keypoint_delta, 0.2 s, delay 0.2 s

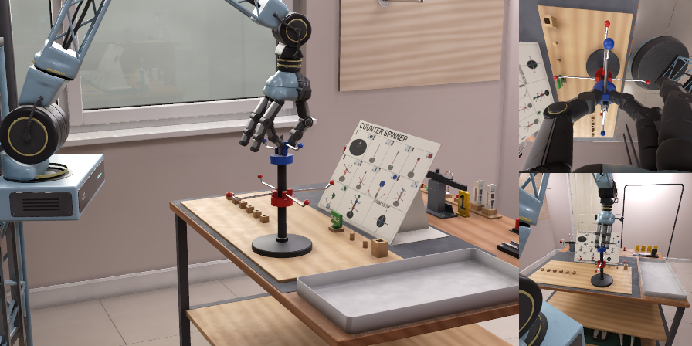R 61 399 2001, -5 100 2, -92 -4 -40, 8, tips 0 -17 175, 30 96 176, 0 14 177, -30 99 175. Base. Camera 702, 0 24 97, 100 1 0

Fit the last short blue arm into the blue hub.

R499507500494500497508501503t500517493i500500500m500474487r500500500
